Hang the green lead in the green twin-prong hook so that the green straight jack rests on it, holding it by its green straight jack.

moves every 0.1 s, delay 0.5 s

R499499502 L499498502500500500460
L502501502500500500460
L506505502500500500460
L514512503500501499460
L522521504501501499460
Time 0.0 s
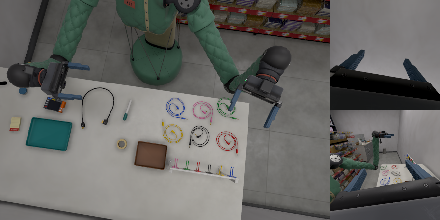C580 R425660302599507491492482402110e337760368 L563647267455507411589492455110e600765336

L530529504502502497460
L535535504503504495478e498524523
L537540505504507493500e502521525
L536541505506509490500e509514525
L536542505508511488500e517506525
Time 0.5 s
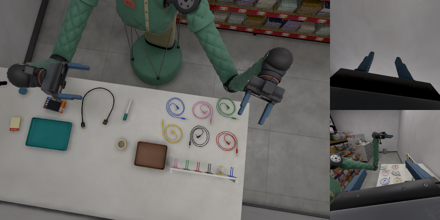C580 R425660302599507491492482402110e337760368 L568651268455508411588492454049e600768339

L535542506509514486500e521499524
L534545506510517484500e524494523
L533546506510519484500e525491522
L532548506510521484500e525488520
L530549506511522484500e525485518
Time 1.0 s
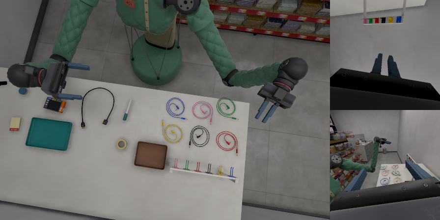C580 R425660302599507491492482402110e337760368 L587673269446521418581485443017e602779351

L526548506511523485500e524483516
L522546506510523486500e530478522
L519543506509523487500e541467532
L516544507510525488500e549453537
L513546507510526490500e547445533
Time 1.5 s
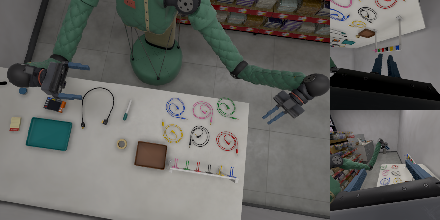C580 R425660302599507491492482402110e337760368 L605699271433550446550477417017e614776363

R499498501 L509548506510525491500e537446522
L505549505509522493500e528450514
L501546505506515495500e521460512
R499499502 L498538505503508497500e515470511
L496523504e509481506
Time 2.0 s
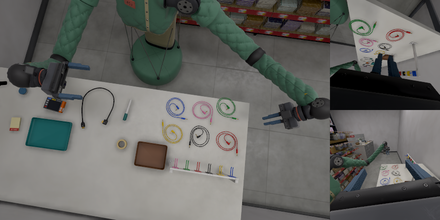C580 R425660303599507491492482402110e337760368 L617725274433573489503488401017e633761378

L497511502e505487502
L497505502e504488500
L498501501e504488499
L499499501e502492497
Le501494496
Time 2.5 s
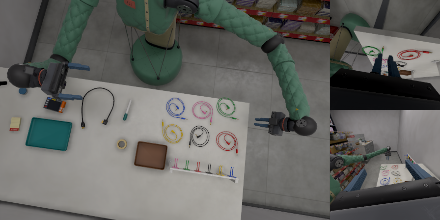C580 R425660302599507491492482402110e337760368 L618749276440579517473500404017e647740388

hold
hold
hold
hold
hold
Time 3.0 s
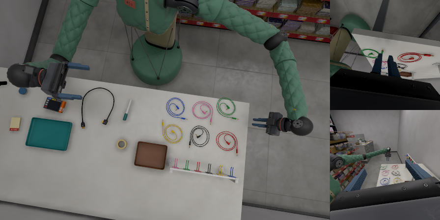C580 R425660302599507491492482402110e337760368 L617752276440579516474500404017e649736391

L499497502
L498496503
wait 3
L496499502e502492497
L492500504e504488500
L485502507e505487503
L478505509e505487504
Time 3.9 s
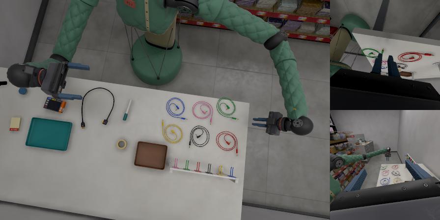C580 R425660303599507491492482402110e337760368 L617751276441579516474500404017e649736391

L473509510e505488506
L472512511500499500500e503495506
L474515510
L479515508
L484514505
L489512504
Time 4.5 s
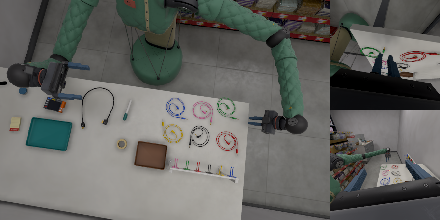C580 R425660303599507491492482402110e337760368 L611753278441579516474500404017e651733394

L494509503500499500500
L496507503
L497505502
L497504502
hold
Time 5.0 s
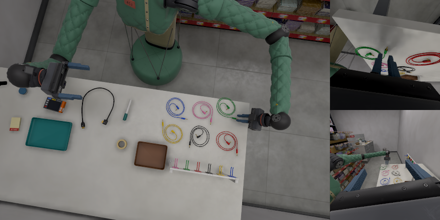C580 R425660302599507491492482402110e337760368 L599762282441579516474500403017e652735398

hold
hold
L500498501500500500483
hold
L499498501
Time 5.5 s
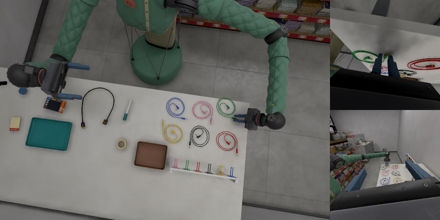C580 R425660303599507491492482402110e337760368 L597766283441579516475500403017e651736399

hold
hold
hold
L499492501
L499484501
L498473500
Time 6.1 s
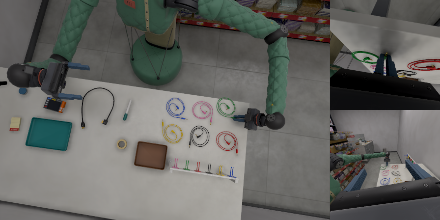C580 R425660302599507491492482402110e337760368 L597766283440579516475500403008e651736399

L496463500499501500500
L492452498497502500500e503481487
L489445496495503500500
L486445494493504499500
L483445492491504499500
L480447490489505499500
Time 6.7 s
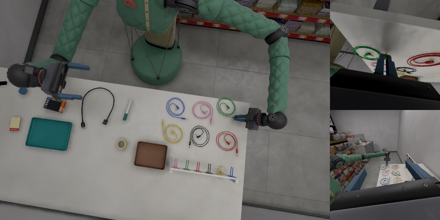C580 R425660302599507491492482402110e337760368 L597761283440579515475500403007e651735398

L478448489486507498500e502471481
L476448488483509497500e502467481
L475450488482510497500e501465481
L473451487482510496500
L472453486481510494500
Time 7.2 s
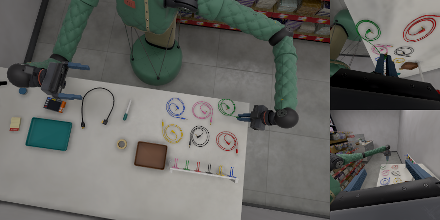C580 R425660302599507491492482402110e337760368 L591734280442581510470490405007e652727391

L470453485480511493500
L469454485481511493500
L468455484480512492500
L467458483480512490500
L465458482479513488500
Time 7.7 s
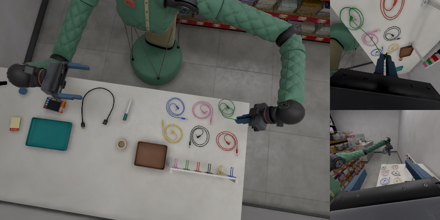C580 R425660303599507491492482402110e337760368 L578707273447585494454466418007e652712382

L465459481479514487500
L464462481479514485500e485447483
L464465481478514483500
L465471482478515481500
L468475483480514480500
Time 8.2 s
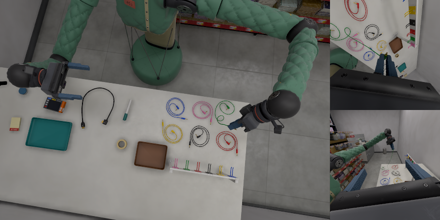C580 R425660302599507491492482402110e337760368 L561684264456586474432449447007e651688373

L471481484481513479500
L473487485482513479500
L475496486485511481500e481474484
L477505487488508484500e482480483
R500499501 L480520488492505489500e484487482
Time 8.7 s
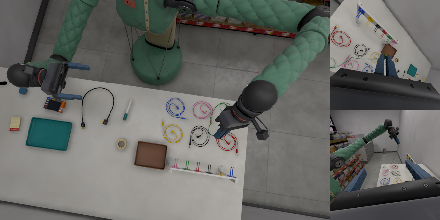C580 R425660302599507491492482402110e337760368 L542666253471582450409460487007e643660366

L483534490496503494500e486494482
L489546492e492504484
L493549495e495510485
L497548497e497512487
L498539499e497510489
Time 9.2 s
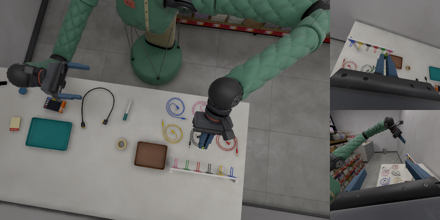C580 R425660303599507491492482402110e337760368 L528662244485572432401494515007e634644360

L498527500
L499514501
L500505501
L500503502
hold
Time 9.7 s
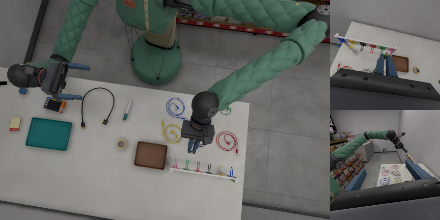C580 R425660302599507491492482402110e337760368 L523686240487570430402500517007e631647354

hold
hold
hold
hold
L499498501
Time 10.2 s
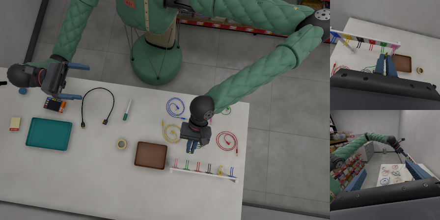C580 R425660302599507491492482402110e337760368 L522695239487570430402500518007e632650353

L499499501
L500502501
L500507500
L501514498500499499500
L501518496
L500520493501499500500
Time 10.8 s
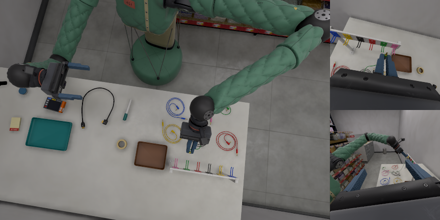C580 R425660302599507491492482402110e337760368 L522695239487570430402500518007e632650353

L500520491502499500500e489500484
L499513489502499499500e488497484
L498508488501499499500
L498502488500499500500
L498499488
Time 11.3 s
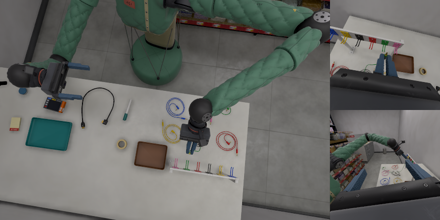C580 R425660302599507491492482402110e337760368 L523701238488570430401500517007e631650351

L498498489
L498498489
L498498490
L498499491
L498501493
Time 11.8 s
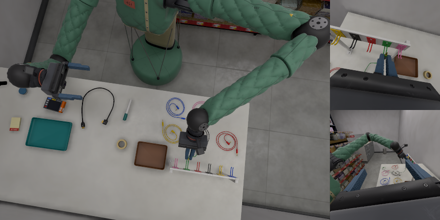C580 R425660302599507491492482402110e337760368 L522708231490572431401501515007e627649346

L499502496
L500502499
L500502501
hold
hold
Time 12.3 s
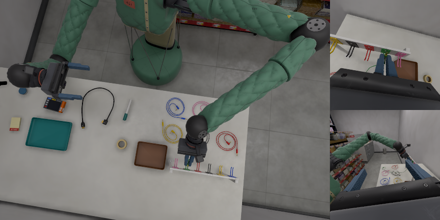C580 R425660302599507491492482402110e337760368 L521709224490572431401500515007e623646343

L499498501500500500519
hold
hold
hold
L500498502
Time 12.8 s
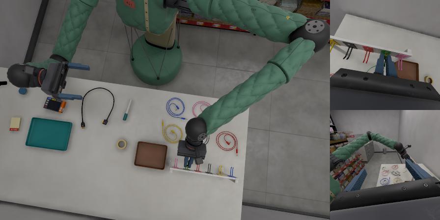C580 R425660302599507491492482402110e337760368 L521710223490572431401500515007e622646342

L500496504
L500494507
L501489513e502502501
L502485520e505503505
L502480527e509503510
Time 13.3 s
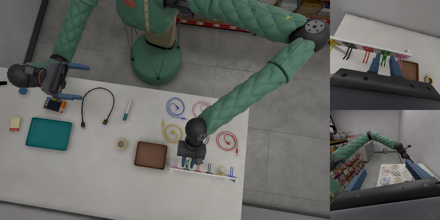C580 R425660302599507491492482402110e337760368 L521711223490572431401500515026e622646342

L503477530e510503512
L503478529e509503511
L502481525e507502509
L501487517e503501504
L500491511
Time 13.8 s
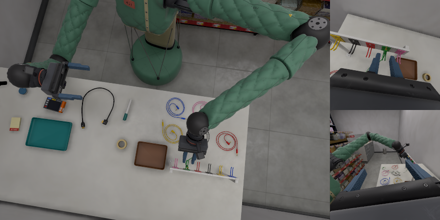C580 R425660302599507491492482402110e337760368 L522706229490572431401500515026e625647345

L500494507
hold
hold
hold
hold
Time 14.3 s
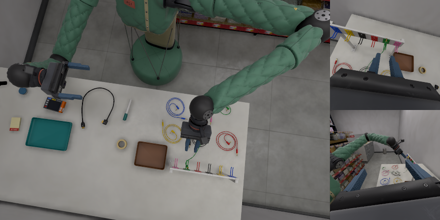C580 R425660302599507491492482402110e337760368 L524697241490572431401500515026e632650353

hold
hold
hold
hold
hold
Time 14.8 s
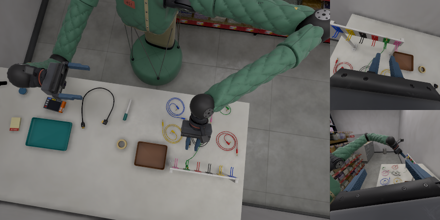C580 R425660302599507491492482402110e337760368 L524697242490572431401500515026e633651354

hold
hold
hold
hold
hold
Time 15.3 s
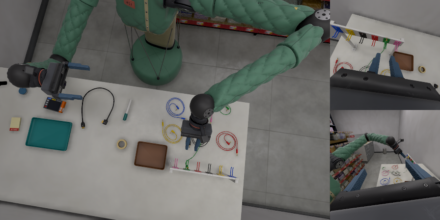C580 R425660302599507491492482402110e337760368 L524697242490572431401500515026e633650354

done
